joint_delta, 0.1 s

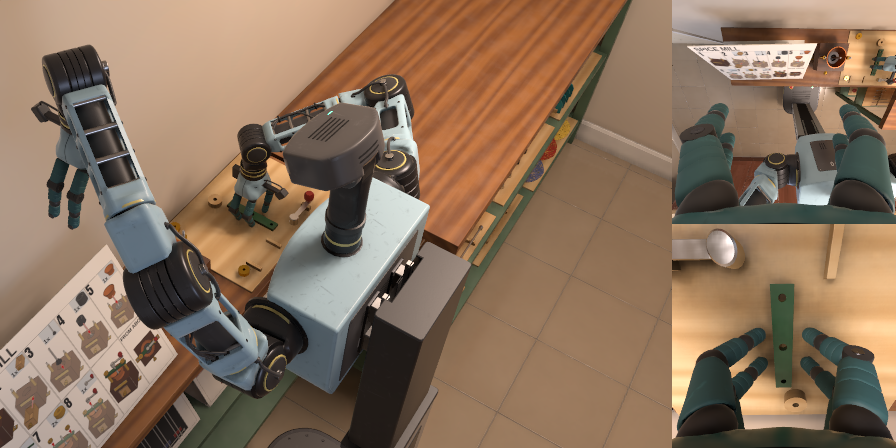R joints 74 66 -99 107 76 -69 -46, 425 -297 26, 0 0 -100, 0 100 0, 37, tips 19 -27 131, 19 27 131, -19 27 131, -19 -27 131. L joints 170 24 -138 71 -27 115 -61, 376 211 583, 0 0 -100, 0 -100 0, 112, tips 19 66 131, 19 -66 131, -19 -66 131, -19 66 131. Torso joints 775. Base. Camera -318 835 1572, 27 -59 -76, -85 -51 9

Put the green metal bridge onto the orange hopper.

R493496498495495508501501t500500500i500501500m500500500r500499500 L499499500499500500500500
